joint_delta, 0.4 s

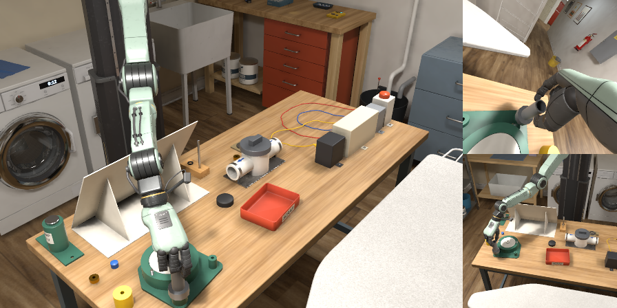R joints 21 44 40 11 -47 -19, 809 -225 978, 1 -2 -100, 99 -12 1, 18, tips 11 30 148, 31 80 150, 8 54 84, -13 50 75. Torso joints 832. Base. Camera 1599 -528 1819, -73 43 -53, 51 86 -1

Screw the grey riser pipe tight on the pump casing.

R500501498500501500482t497517499i503483498m500500499r500500500 B500500500
